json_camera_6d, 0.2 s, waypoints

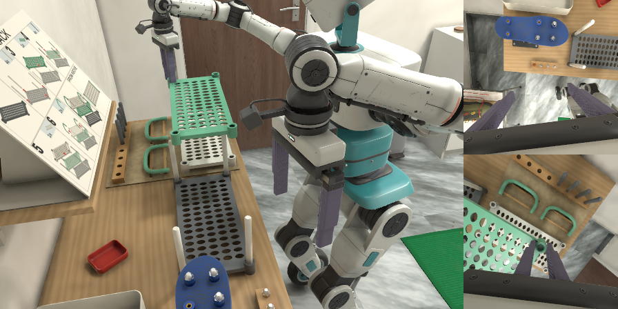R -223 -281 1378, 5 82 57, -53 -46 71, 26. L 116 95 638, 5 83 56, -39 -50 78, 128. Base. Camera 786, -5 -83 -56
{"right": {"position": [-0.223, -0.281, 1.378], "rotation": [-0.846, 0.336, -0.415, -0.532, -0.463, 0.709], "gripper": 0.026}, "left": {"position": [0.116, 0.095, 0.638], "rotation": [-0.921, 0.255, -0.295, -0.387, -0.499, 0.775], "gripper": 0.128}, "base": [0.000, 0.000, 0.000]}

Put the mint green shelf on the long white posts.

{"right": {"position": [-0.217, -0.245, 1.327], "rotation": [-0.841, 0.337, -0.423, -0.538, -0.438, 0.720], "gripper": 0.000}, "left": {"position": [0.116, 0.095, 0.638], "rotation": [-0.921, 0.255, -0.295, -0.387, -0.500, 0.775], "gripper": 0.128}, "base": [0.000, 0.000, 0.000]}
